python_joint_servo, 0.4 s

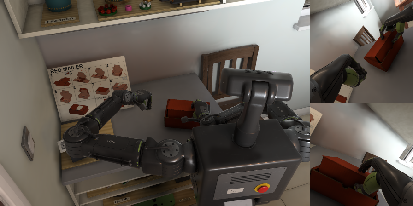R joints 74 12 -102 116 2 -106 116, 475 29 888, 56 11 -82, 82 -22 53, 42, tips 16 19 124, 24 73 125, 6 77 126, -10 41 62, -22 39 56. L joints 95 74 -102 108 106 -33 -21, 499 259 932, 19 -18 -97, -68 68 -26, 0, tips 14 -40 124, 23 -48 125, 6 -49 125, -10 -41 61, -21 -40 55. Torso joints 363. Base. Camera -445 299 1794, 75 -6 -66, -11 -99 -3
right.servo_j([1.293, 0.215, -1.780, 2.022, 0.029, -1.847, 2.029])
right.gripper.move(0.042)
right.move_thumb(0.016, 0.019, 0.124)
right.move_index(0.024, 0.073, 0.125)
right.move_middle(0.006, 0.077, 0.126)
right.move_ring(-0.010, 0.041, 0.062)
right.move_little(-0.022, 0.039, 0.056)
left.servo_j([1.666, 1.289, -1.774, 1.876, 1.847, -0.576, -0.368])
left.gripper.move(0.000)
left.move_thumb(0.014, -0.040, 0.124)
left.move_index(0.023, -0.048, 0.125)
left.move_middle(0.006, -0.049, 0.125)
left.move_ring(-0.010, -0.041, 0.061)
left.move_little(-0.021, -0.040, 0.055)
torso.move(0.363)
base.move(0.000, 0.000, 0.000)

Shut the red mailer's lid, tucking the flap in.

right.servo_j([1.276, 0.245, -1.671, 2.036, 0.177, -1.802, 1.994])
right.gripper.move(0.045)
right.move_thumb(0.016, 0.016, 0.124)
right.move_index(0.024, 0.076, 0.125)
right.move_middle(0.006, 0.080, 0.126)
left.gripper.move(0.001)
left.move_thumb(0.014, -0.043, 0.122)
left.move_index(0.024, -0.050, 0.125)
left.move_middle(0.006, -0.048, 0.125)
left.move_ring(-0.010, -0.041, 0.060)
